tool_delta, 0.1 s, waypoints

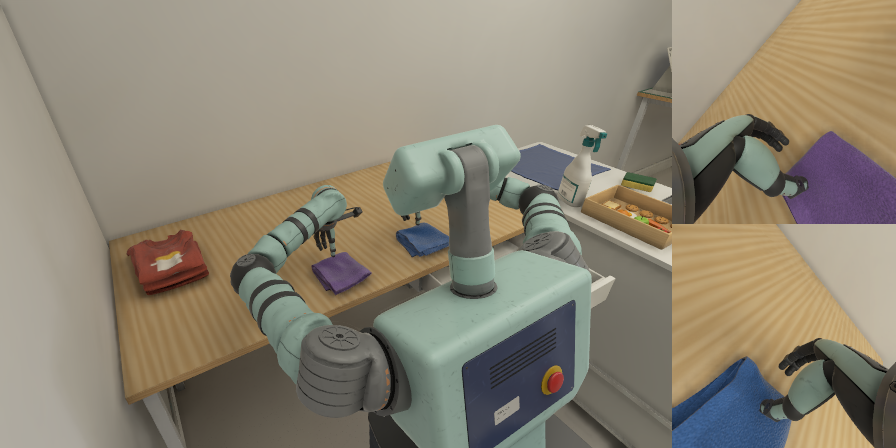R 214 683 1055, 11 97 -20, -47 23 85, 46, tips 13 10 104, 18 68 105, 4 69 105. L -50 683 910, 13 98 -16, 47 -20 -86, 48, tips 12 -9 104, 18 -69 105, 3 -70 105. Base. Camera 1523, -2 55 84, 100 4 0

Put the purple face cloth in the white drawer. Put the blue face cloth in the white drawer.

R501506534501500499499t500500500i500500500m500500500 L498495534500500500501t500500500i500500500m500500500 B500500500
